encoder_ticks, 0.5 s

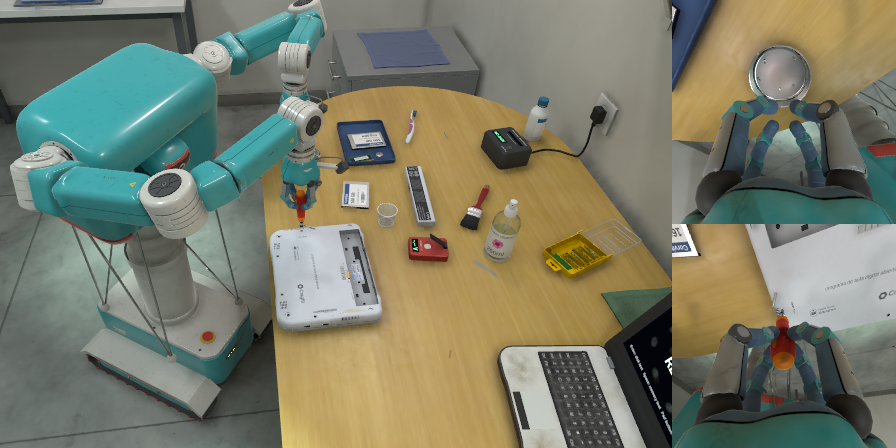R joints 106 23 -66 75 98 -100 -169, 478 16 877, -1 0 -100, -44 -90 1, 17, tips 0 -15 121, 14 0 122, 0 15 122, -16 0 122. L joints 73 87 -45 141 -73 94 18, 313 290 840, 0 0 -100, 57 -82 0, 22, tips 0 18 123, 18 0 123, 0 -18 123, -18 0 123. Torso joints 250. Base. Camera 921 -764 1674, -30 65 -69, 90 44 3
3258,2311,1294,2902,3159,914,129,17,0,-15,121,14,0,122,0,15,122,-16,0,122,2882,3042,1537,3657,1222,3115,2256,22,0,18,123,18,0,123,0,-18,123,-18,0,123,250,0,0,2048

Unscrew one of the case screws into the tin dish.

3271,2309,1302,2890,3167,900,127,2,1,7,108,-17,8,99,6,-21,92,13,10,102,2882,3043,1537,3658,1221,3114,2256,22,0,17,124,18,0,123,0,-18,124,-18,0,123,250,0,0,2048
